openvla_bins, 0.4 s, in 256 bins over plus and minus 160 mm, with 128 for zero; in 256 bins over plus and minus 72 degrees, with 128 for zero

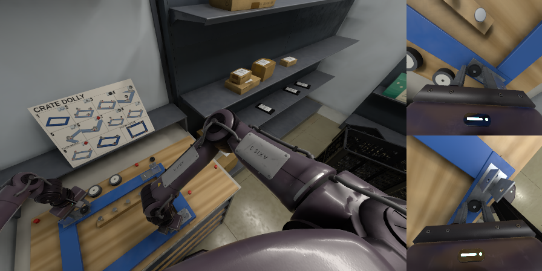R -137 384 643, 0 67 74, 97 18 -17, 32. L -544 336 684, 0 68 74, -37 68 -63, 37. Base. Camera 792, 0 -68 -74

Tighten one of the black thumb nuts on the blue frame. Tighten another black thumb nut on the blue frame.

128 128 128 128 132 132 0 128 128 128 128 131 131 0 128 128 128
